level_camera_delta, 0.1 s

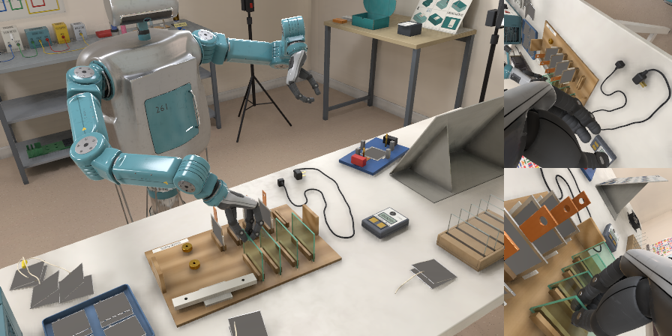R -52 692 868, 12 97 -22, 89 -1 45, 0, tips 15 40 124, 24 52 126, 5 53 125. L 164 518 1339, 65 71 -26, 66 -37 65, 22, tips 15 -28 124, 24 -65 125, 6 -66 126. Base. Camera 785, -3 50 87, 100 6 0

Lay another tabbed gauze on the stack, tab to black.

R499489500500500500500t502518493i497490496m500493496 L480515473495504502501t500500500i500500500m500500500 B500500500
